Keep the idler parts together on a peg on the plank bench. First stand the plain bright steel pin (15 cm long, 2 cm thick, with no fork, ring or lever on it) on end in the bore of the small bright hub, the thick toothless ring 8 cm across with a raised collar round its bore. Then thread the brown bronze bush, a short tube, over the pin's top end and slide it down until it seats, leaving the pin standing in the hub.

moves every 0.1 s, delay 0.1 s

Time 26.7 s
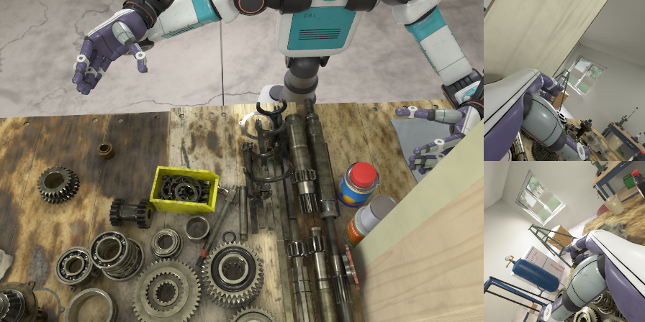C561 R443616360522511403403512479093t515490622i521603619m504605623r487605619l472601598e423673448 L577634343401510504506525597093t515510622i521397619m504395623r487394619l472398598e655693417

hold
Rm500499500
Ri498500500m500485501r500493502l500498501
Ri496500500m500461494r500464501l501481507
Ri495500500m501442477r501442485l504457503
Rm502448466r503438464l509439482
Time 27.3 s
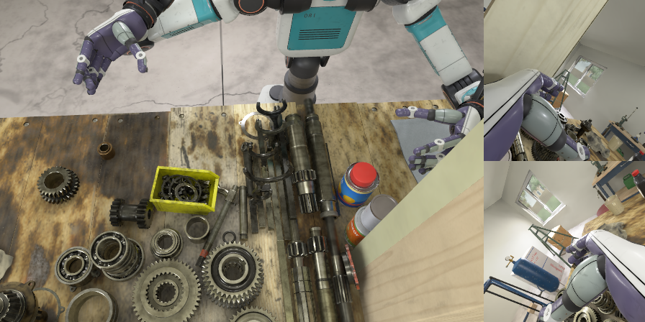C561 R443616360522511403403512479086t515490622i519603619m504579622r487584623l472591603e423673448 L577634343401510504506525597093t515510622i521397619m504395623r487394619l472398598e655693417

Rm502469470r504460461l509451468
Ri499500500r503483471
Rm501497493r501496487l503492483
Rl502498494
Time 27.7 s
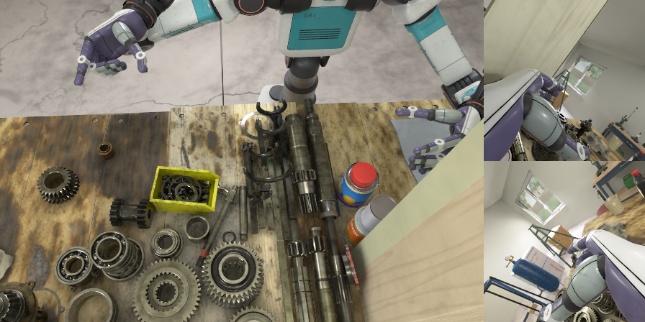C561 R443616360522511403403512479065t515490622i516603619m506537589r491532582l480534575e423673448 L577634343401510504506525597093t515510622i521397619m504395623r487394619l472398598e655693417

R502494496495499504500t500504500i500497501r500499497l501499497
R506484488488497509500t500508500i500494502
R512475480481494515500t500510500i499491503l501500499
R517469476476493522500t500511500i499490503
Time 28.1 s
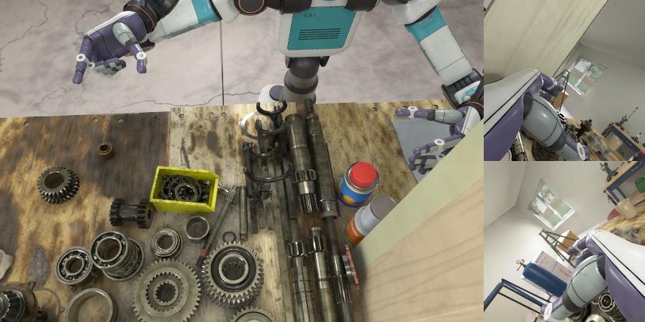C561 R444611356525501403403500475057t515496622i516599620m506537587r491531578l481532571e424674448 L577634342401510504506525597093t515510622i521397619m504395623r487394619l472398598e655693417

R525469476473492528500t500511500i500489502 L500499501
R533471477472491533500t500511500i500489502e504507490
R540478480474490536500t500510500i500489501e505507486
R545488483477490539500t500507500i500491501e508510480
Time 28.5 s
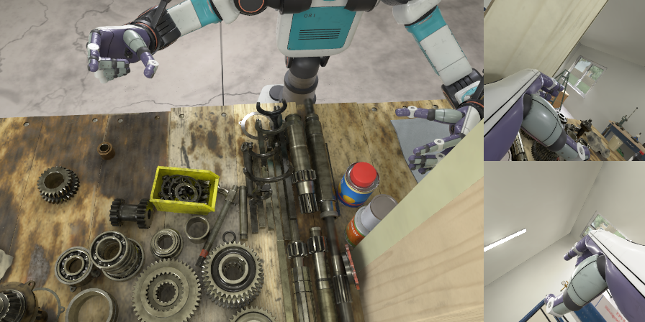C561 R457597346541479411418450473038t515509622i515586623m506537587r491531578l481532571e425676445 L577634343401510504506525597093t515510622i521397619m504395623r487394619l472398598e655693417

R548499486480491540500t500506500i500491500e511513477
R550509488483491540500t500504500i500490500
R550519489486491542500t500505500i500492500 L500499501
R548529486489491543500t500506500i500494500
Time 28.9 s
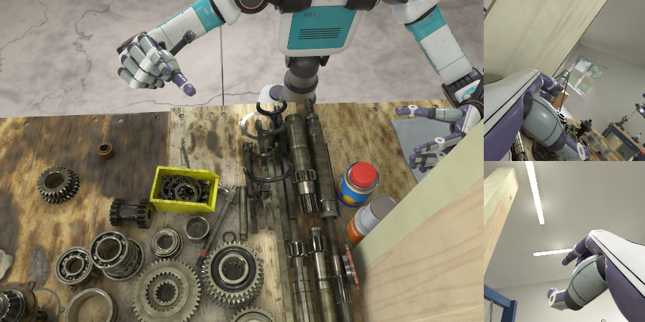C561 R479599340564488424465408485024t515516622i515574623m506537587r491531578l482532571e429680436 L577634343401510504506525597093t515510622i521397619m504395623r487394619l472398598e655693417

R542537486492491543500t500508500
R536541489494491542500t500504500i500498500e496479487
R529546490496492540500t500507498i501488498m500499498r500500498l501500499
R523550489499493540500t500501500i500499500m499500500r500501500l501500500
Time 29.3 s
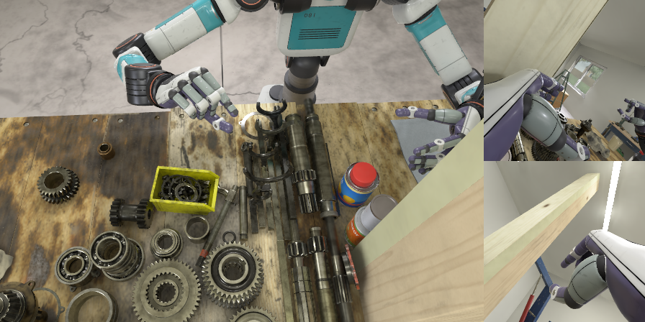C561 R498620334570527433534406497013t515524622i515567623m507536587r491531578l482532571e429672427 L577634342401510504506525597093t515510622i521397619m504395623r487394619l472398598e655693417

R514553491501493540500t500501500i499500500
R505554492503493539500t500500501i499506501m500500501
R497554493505494538500t500501500e503484484
R490553494507495538500r500499500
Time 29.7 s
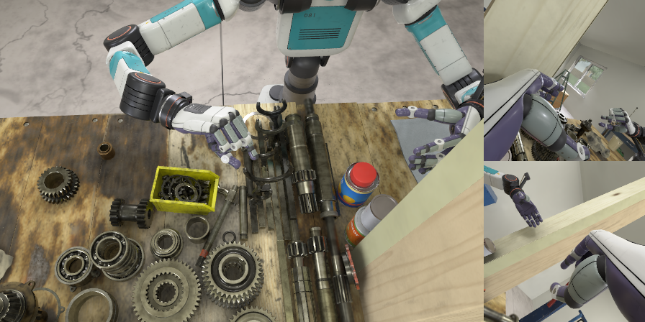C561 R501642331553561440576435501012t515525622i515568623m506536587r491532578l482532571e428664424 L577634343401510504506525597093t515510622i521397619m504395623r487394619l472398598e655693417

R485552495508496537500
R481551497509497536500
R485551499508498531500
R493549500506498525500
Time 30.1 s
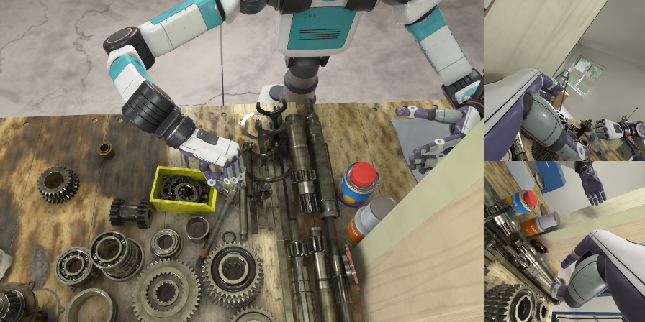C561 R493666329515586451599483501012t515525622i515569623m506536587r491531579l482532571e430659417 L577634343401510504506525597093t515510622i521397619m504395623r487394619l472398598e655693417

R502549501503499517500
R511548500500500510500
R515548499498500506500
R516546497
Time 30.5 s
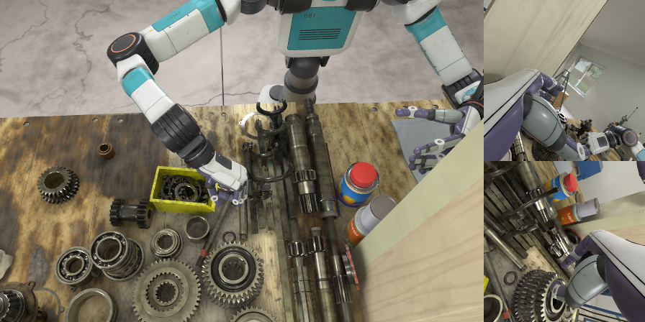C561 R494688329496589454600506502012t515525622i515569623m506536587r491531579l482532571e432662414 L577634343401510504506525597093t515510622i521397619m504395623r487394619l472398598e655693417

R515543496499500501500
R513540494
R510534495
R508527496
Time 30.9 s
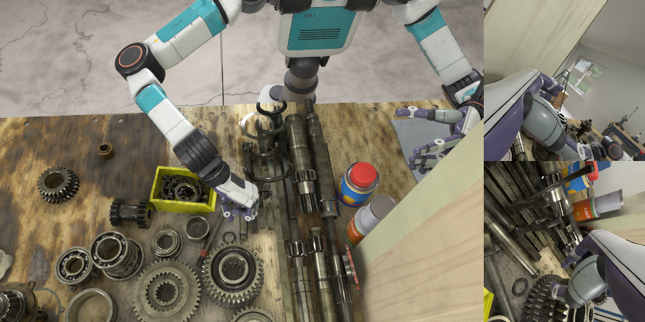C561 R500706327494588453600508502012t515525622i515569623m506536587r491531579l482532571e435669413 L577634343401510504506525597093t515510622i521397619m504395623r487394619l472398598e655693417

R505516498
R502506499
R500500500
hold
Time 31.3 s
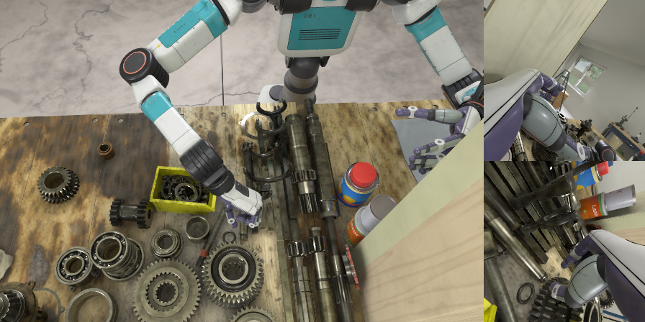C561 R502712326494588453600508502012t515525622i515569623m506536587r491531579l482532571e437673412 L577634343401510504506525597093t515510622i521397619m504395623r487394619l472398598e655693417

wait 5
R500499501
hold
hold
R500500500
R500505499
R500511497
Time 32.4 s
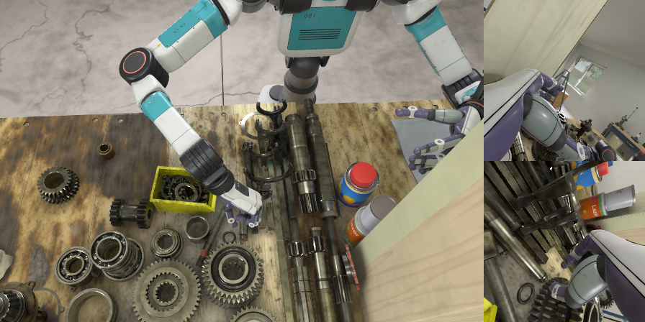C561 R502712326494588453600508502012t515525622i515569623m506536587r491531579l482532571e437673413 L577634343401510504506525597093t515510622i521397619m504395623r487394619l472398598e655693417

R500517496500499500500
R500520496
R500519496 L500499501
R501517496
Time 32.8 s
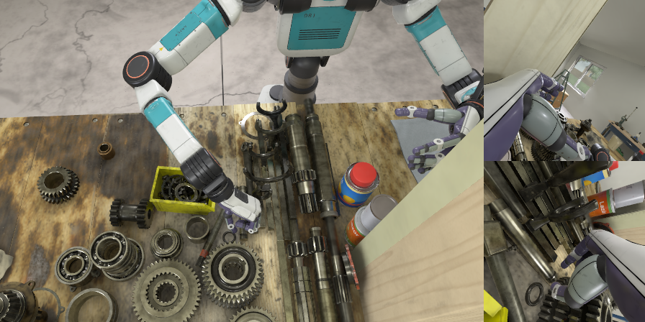C561 R501720324494588453600508503012t515525622i515569623m506536587r491531579l482532571e439675412 L577634343401510504506525597093t515510622i521397619m504395623r487394619l472398598e655693417

R502513498
R503510499
R502507500
R500505500
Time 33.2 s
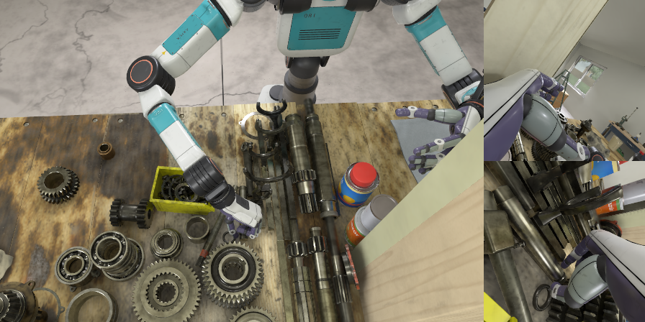C561 R502726323495588453600508503012t515525622i515569623m506536587r491531579l482532571e440678411 L577634343401510504506525597093t515510622i521397619m504395623r487394619l472398598e655693417

R499504501
Rt501502500i501496499
Rt501504500i501493499
Ri501495499
Rt501504500i500499500
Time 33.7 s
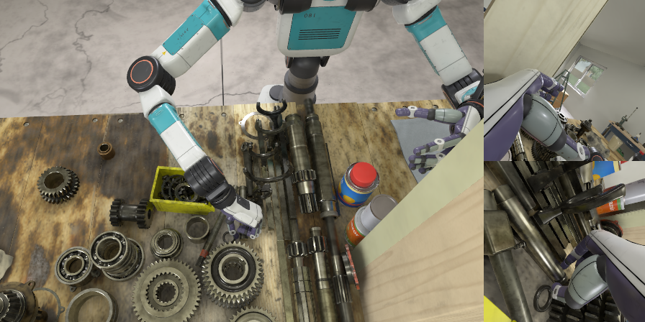C561 R502726323494588452600508503011t514525622i515566622m506536587r491531579l482532571e440678411 L577634343401510504506525597093t515510622i521397619m504395623r487394619l472398598e655693417

Rt502505500
Ri500502500
Rt502505500i500500501
Rt502506500
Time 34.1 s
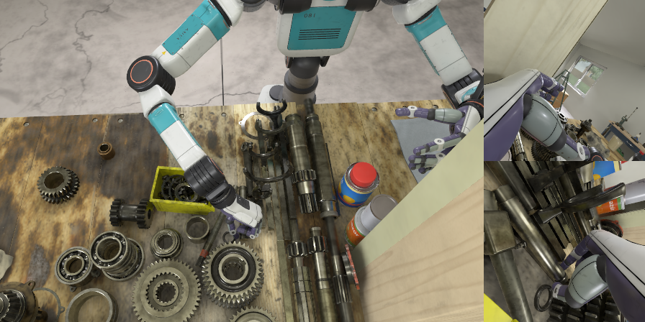C561 R502726323494588452600508502009t513526622i515565622m506536587r491531579l482532571e440678411 L577634343401510504506525597093t515510622i521397619m504395623r487394619l472398598e655693417

Ri500501500
Rt501507500i500497500
Ri501496499
Rt502507499i501495499
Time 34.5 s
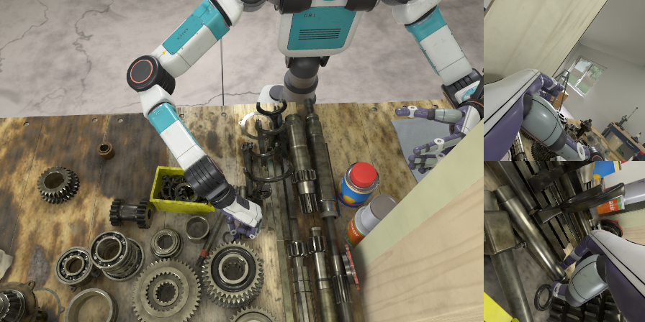C561 R502726323494588452600508502008t513528623i515565623m506536587r491531579l482532571e440678412 L577634343401510504506525597093t515510622i521397619m504395623r487394619l472398598e655693417

R500503501t504506498r500500499
Rt505517494i502485496m500499497r500499497l501500498
R499502501t506527488i504474491m500498496r500499496l501499496 L500500500
R499502501501500500500t506530486i505470489m500498496r500499496l502499496 L500500499
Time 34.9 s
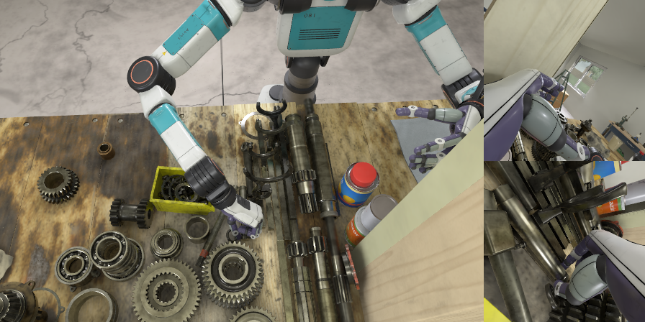C561 R503726323494588452600508503003t512531622i516563622m506536586r491531578l482532570e441678411 L577634343401510504506525597093t515510622i521397619m504395623r487394619l472398598e655693417

Rt506529487m500498496r500499496l502499496
R499502501t506527488m500498496r500499496l502500496 L499499500
Rm500499496r500499496l501499496
Rt507528487m500499496r500499496l501499496 L501500501
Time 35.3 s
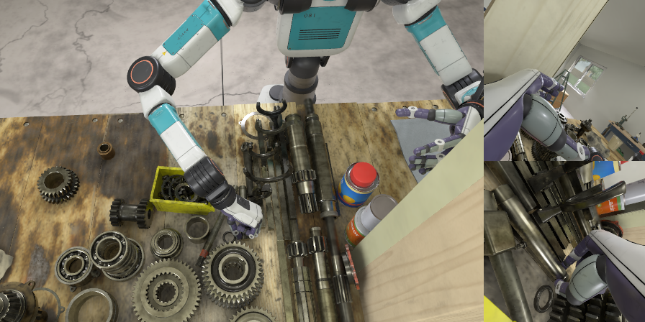C561 R502726323495588453600508503001t512532622i516562622m506533581r492530574l483531565e441678411 L577634343401510504506525597093t515510622i521397619m504395623r487394619l472398598e655693417

Rm501499496r500499496l501499496
Rm501499496r500499496
Rm500499496r500499496 L499499500
Rm500499496r500499496l500501499
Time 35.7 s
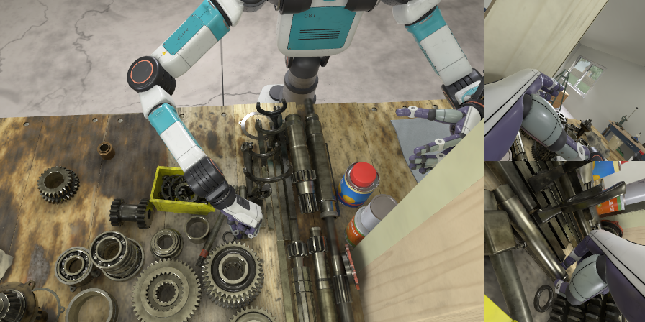C561 R502726323494588453600508503000t512532622i516562622m507532576r492528569l484530560e440678411 L577634343401510504506525597093t515510622i521397619m504395623r487394619l472398598e655693417

R499501500
R499499500m500500497r500500497l500501499 L500500500
R499494500500500499500
R499487501500500497500i505472489m500501498r500501497
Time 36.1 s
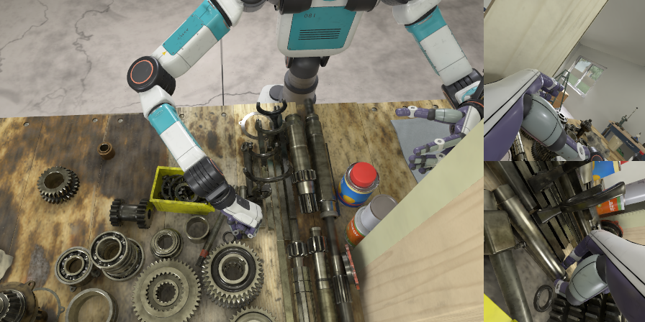C561 R502726323494588453600508503000t513532622i516562622m507531572r492528567l484530558e441678411 L577634343401510504506525597093t515510622i521397619m504395623r487394619l472398598e655693417

R499478502500500496500t506527488i504473490m500501498
R499471503500500496500t506529486i505472489
R500467504500500496500r500501498
R500465506500500497500
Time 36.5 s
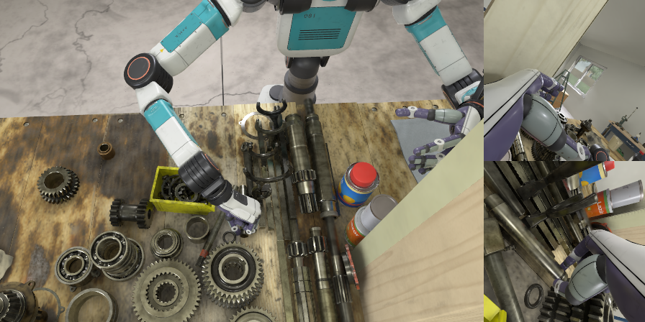C561 R502718324499588453600503503000t514532622i516562622m507532570r492528565l483531557e439676412 L577634343401510504506525597093t515510622i521397619m504395623r487394619l472398598e655693417

R500466508
R500467508498500499500
R500471508496500500500
R500475508492500500500
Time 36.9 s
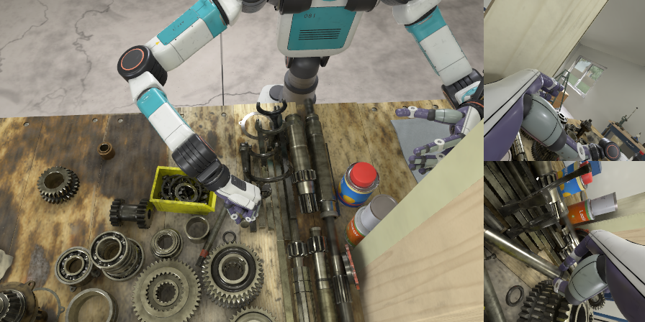C561 R502704327501588452600500503000t515533622i516561622m507533570r493529565l483531557e435671414 L577634342401510504506525597093t515510622i521397619m504395623r487394619l472398598e655693417

R499479507487500499500t504527487r499500498
R498484506483501499500t503528487i506471488
R497488504482502500500t502522490i504478489
R494485502482504501500t499492504i499505501m500500504r500500502l500500504
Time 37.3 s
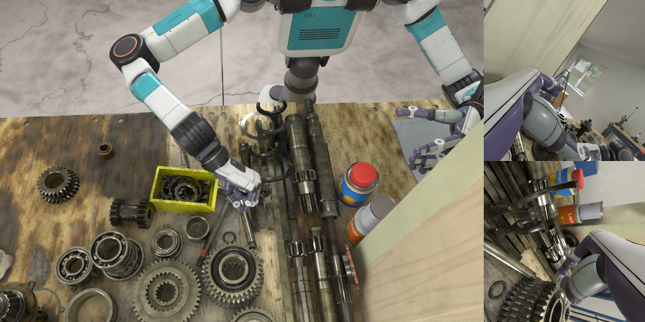C561 R502694329502578437600500502000t516543618i517552620m507533570r492529564l483531557e430667421 L577634343401510504506525597093t515510622i521397619m504395623r487394619l472398598e655693417

R494486501487503501500t499495504i500502501m499504517r499503514l499502514
Rt500499503i499500500
Rt500503501i500501500r499502509
R500500500t500505500i500498499
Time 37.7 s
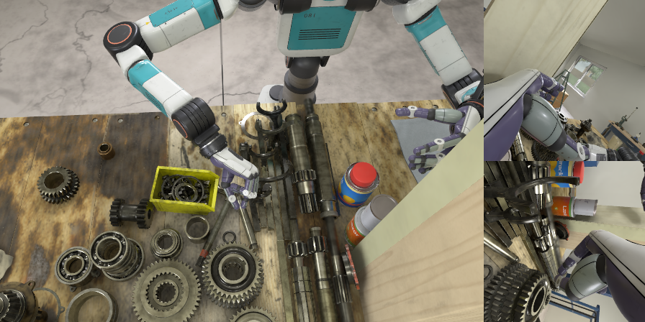C561 R500689329498565424600501499000t515539622i517554621m506535583r491531576l482532567e427665427 L577634343401510504506525597093t515510622i521397619m504395623r487394619l472398598e655693417

R500499501500500500500t500505498i500497499m500499500r500499498l501500500
Rt500504498m500498497r500499496l501499497
Ri500498500m500498496l501499496
Rt500494500i499508502m500501502r500500501l500500502
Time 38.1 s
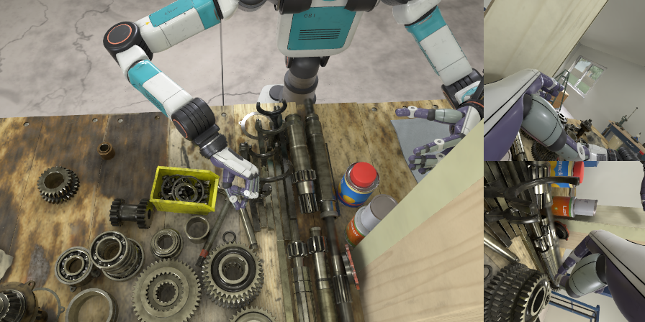C561 R500689329498565424600501499000t516541622i517553620m506536585r491531577l482532569e427665427 L577634343401510504506525597093t515510622i521397619m504395623r487394619l472398598e655693417

Rt499490500i498511502l500501502
Rt499488500i498513502m500501503
Rt500489500i499511501l500501502
Rt500493500
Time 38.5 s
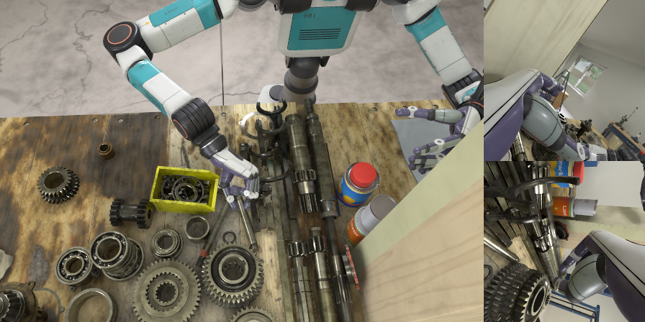C561 R500689329498565424600501499002t515532622i516563622m506537586r491531578l482532569e427665427 L577634343401510504506525597093t515510622i521397619m504395623r487394619l472398598e655693417

hold
hold
hold
R501503498503498501500
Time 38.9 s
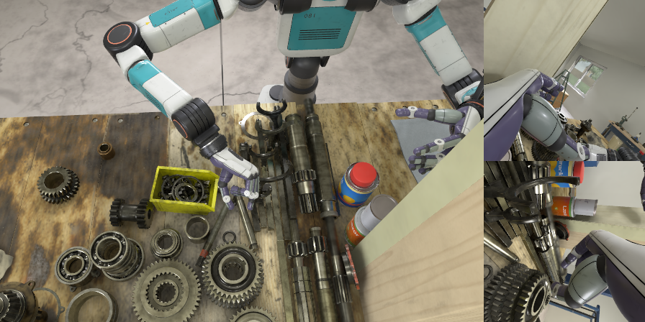C561 R500689329498565424600501499012t515526622i515570623m506537586r491531579l482532570e427665427 L577634343401510504506525597093t515510622i521397619m504395623r487394619l472398598e655693417

R504509494508495503500
R508515489513491504500
R511519486518488505500
R512522486519487506500
